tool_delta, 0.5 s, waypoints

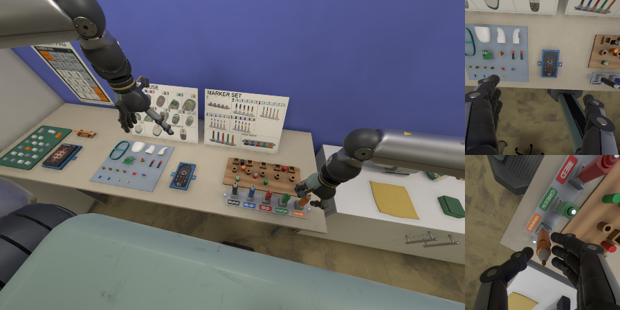R 297 586 218, 1 100 0, -46 1 89, 28, tips 0 -24 145, 23 22 147, 0 22 146, -23 21 147. L -287 379 389, 0 100 0, 98 0 -21, 126, tips 0 76 145, 23 -74 147, 0 -74 147, -23 -74 147. Base. Camera 708, 0 81 58, 100 0 0

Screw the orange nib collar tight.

R500500500500500378500t500500500i500500499m500501500r500500500 L500500500500500500500 B500500500
